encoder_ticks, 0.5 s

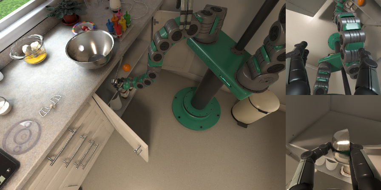R joints -41 27 29 23 23 -22 70, 759 -291 442, 74 -55 -39, -54 -83 15, 0, tips 0 -11 143, 12 5 144, -12 6 146. L joints -31 4 -2 15 3 36 99, 434 -49 1048, 0 0 -100, -40 -92 0, 126, tips 0 75 145, 12 -74 147, -12 -74 147. Camera 804 401 1395, -19 -46 -87, -90 43 -4
1585,2350,2379,2307,2312,1798,2845,0,0,-11,143,12,5,144,-12,6,146,1691,2096,2030,2214,2085,2462,3179,126,0,75,145,12,-74,147,-12,-74,147

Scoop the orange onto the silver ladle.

1584,2378,2283,2225,2918,1850,2552,0,0,8,133,12,-9,137,-12,-1,143,1691,2095,2030,2214,2085,2462,3179,126,0,75,145,12,-74,147,-12,-74,147
